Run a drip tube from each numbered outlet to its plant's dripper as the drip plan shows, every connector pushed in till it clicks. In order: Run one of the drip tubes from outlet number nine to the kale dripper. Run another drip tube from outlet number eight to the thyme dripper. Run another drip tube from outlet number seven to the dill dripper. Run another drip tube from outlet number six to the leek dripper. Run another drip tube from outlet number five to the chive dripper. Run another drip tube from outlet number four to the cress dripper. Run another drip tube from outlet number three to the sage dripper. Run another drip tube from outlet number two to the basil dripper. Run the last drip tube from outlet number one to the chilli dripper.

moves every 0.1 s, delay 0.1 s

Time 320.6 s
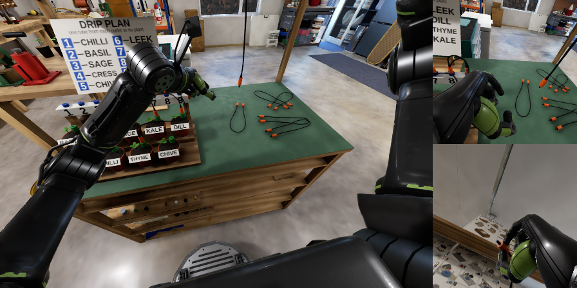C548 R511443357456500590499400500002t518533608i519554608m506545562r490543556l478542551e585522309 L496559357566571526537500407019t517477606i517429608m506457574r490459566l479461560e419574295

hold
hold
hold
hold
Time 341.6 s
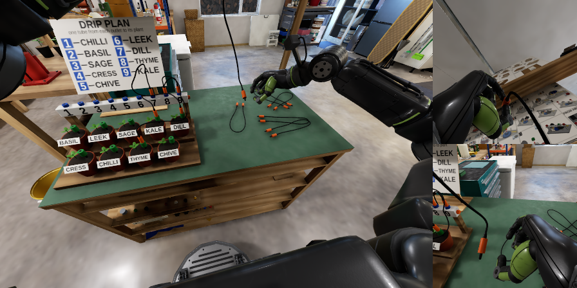C548 R533571367436577498495499600020t517522607i517571608m506543574r490540566l479539559e616554292 L494457379506500600500600500002t517466607i518443608m507455563r490457556l478458551e433511288

R497507498
hold
R499499499
hold
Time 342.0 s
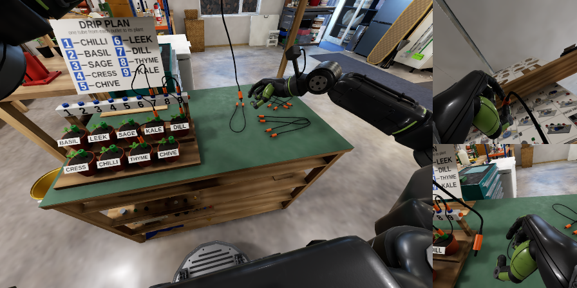C548 R531574367430571498497500600020t517522607i517571608m506543574r490540566l479539559e617557289 L494457379506500600500600500002t517466607i518443608m507455563r490457556l478458551e433511288

hold
hold
hold
hold
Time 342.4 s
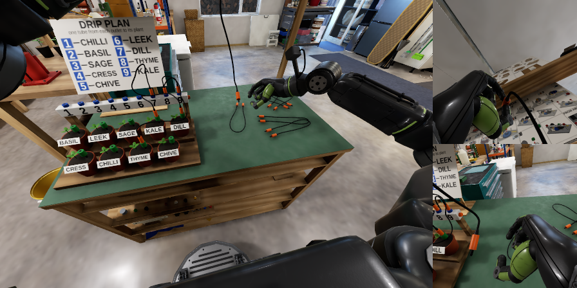C548 R531574367430571498497500600020t517522607i517571608m506543574r490540566l479539559e617557289 L494457379506500600500600500002t517466607i518443608m507455563r490457556l478458551e433511288

hold
hold
hold
Lt503487494
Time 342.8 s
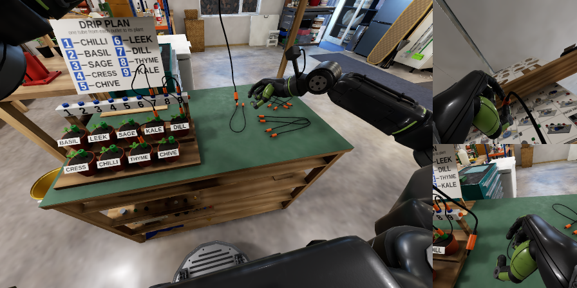C548 R531574367430571498497500600020t517522607i517571608m506543574r490540566l479539559e617557289 L494457379506500600500600500002t517466607i518443608m507455563r490457556l478458551e433511288

hold
hold
hold
hold
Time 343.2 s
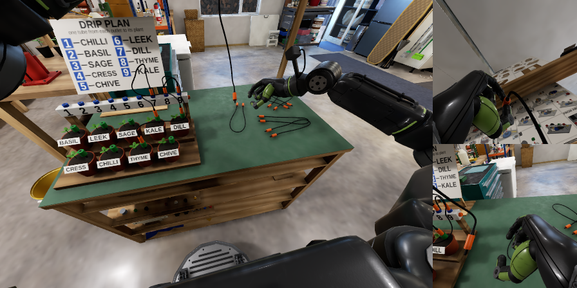C548 R531574367430571498497500600020t517522607i517571608m506543574r490540566l479539559e617557289 L494457379506500600500600500002t519466607i519443608m507455563r490457556l478458551e433511288

hold
hold
hold
hold
